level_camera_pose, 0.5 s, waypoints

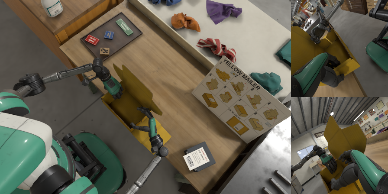R 8 1080 274, -87 17 47, 38 -37 85, 70, tips 17 6 122, 21 91 125, 4 91 125, -12 91 122, -20 82 109. L -128 1141 422, -4 100 5, -70 -6 71, 18, tips 15 -33 123, 20 -66 124, 4 -67 124, -13 -66 122, -28 -67 109. Base. Camera 1183, 5 94 34, 100 -5 0
R502770319413517547538463585070t500500500i500500500m500500500r500500500l500500500 L468785355496600505430494571018t500500500i500500500m500500500r500500500l500500500 B500500500

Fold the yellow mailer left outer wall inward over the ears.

R502774318413515546539465585081t485489497l491499501 L468785356495600505430493571000t504469486i500519494m500512496r501505499l500504500
